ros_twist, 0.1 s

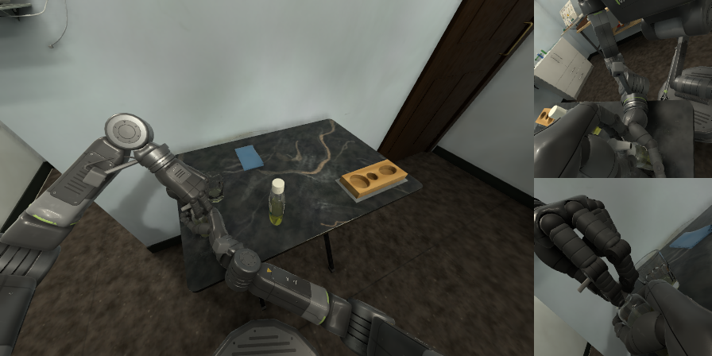R 443 214 60, 21 97 -12, 97 -20 10, 0, tips 16 45 121, 21 51 126, 4 48 123, -13 47 121, -27 51 108. L 428 165 118, 0 -1 -100, 47 88 -1, 15, tips 16 -29 124, 24 -58 125, 6 -60 125, -10 -41 57, -22 -41 51. Base. Head -3 37. Camera 164 -2 510, 69 -4 -72, -5 -100 1

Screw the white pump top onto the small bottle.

right_twist: {linear: {x: 0.000, y: 0.000, z: 0.000}, angular: {x: 0.00, y: 0.00, z: 0.00}}
right_gripper: {position: 0.000}
right_thumb: {thumb_x: 0.000, thumb_y: 0.000, thumb_z: 0.000}
right_index: {index_x: 0.000, index_y: 0.000, index_z: 0.000}
right_middle: {middle_x: 0.000, middle_y: 0.000, middle_z: 0.000}
right_ring: {ring_x: 0.000, ring_y: 0.000, ring_z: 0.000}
right_little: {little_x: 0.000, little_y: 0.000, little_z: 0.000}
left_twist: {linear: {x: -0.003, y: 0.003, z: 0.005}, angular: {x: 0.02, y: 0.02, z: -1.86}}
left_gripper: {position: 0.000}
left_thumb: {thumb_x: 0.000, thumb_y: 0.000, thumb_z: 0.000}
left_index: {index_x: 0.000, index_y: 0.000, index_z: 0.000}
left_middle: {middle_x: 0.000, middle_y: 0.000, middle_z: 0.000}
left_ring: {ring_x: -0.009, ring_y: -0.010, ring_z: -0.009}
left_little: {little_x: -0.004, little_y: -0.011, little_z: -0.011}
cmd_vel: {linear: {x: 0.000, y: 0.000}, angular: {z: 0.00}}
head: {pan: 0.00, tilt: 0.00}
